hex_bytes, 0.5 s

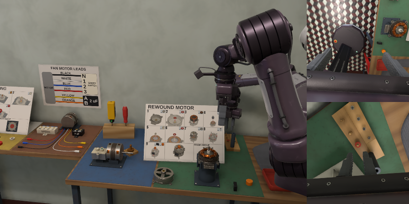R 439 697 1471, 0 100 -1, 84 -1 -54, 21. L 236 379 901, 0 100 0, 19 0 98, 110. Base. Camera 1606, 0 35 94, 100 0 0

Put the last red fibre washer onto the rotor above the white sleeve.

81B7F7A1E800800800CF2800800800800800800000800800800
